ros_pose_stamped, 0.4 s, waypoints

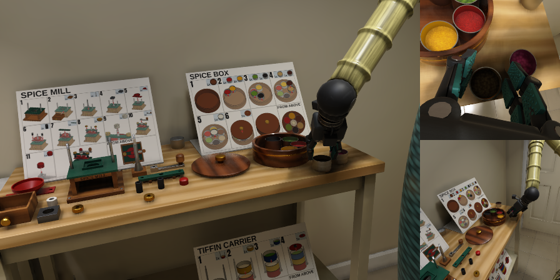R 565 -274 57, 44 -42 -79, -70 -71 -1, 53. Camera -13 548 426, 77 -56 -31, -61 -79 -7
pose: {position: {x: 0.5646, y: -0.2743, z: 0.0565}, orientation: {x: 0.876, y: -0.359, z: 0.301, w: 0.116}}
gripper: {position: 0.0530}

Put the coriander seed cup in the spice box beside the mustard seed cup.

pose: {position: {x: 0.5830, y: -0.2713, z: 0.1127}, orientation: {x: 0.924, y: -0.210, z: 0.314, w: 0.065}}
gripper: {position: 0.0472}
